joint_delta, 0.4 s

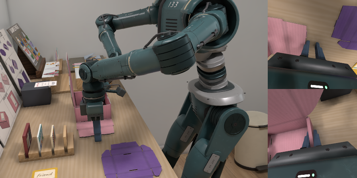R joints 82 28 -116 119 -157 78 -71, 459 -75 24, 70 3 -71, 3 -100 -1, 9. L joints 79 55 -99 107 -101 75 -130, 425 252 12, 0 0 -100, 5 100 0, 20. Torso joints 413. Base. Camera 441 1186 451, -14 -94 -30, -99 16 -5

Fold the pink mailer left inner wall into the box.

R490497491498478505512499 L492517498554415460562501 T499 B500500500
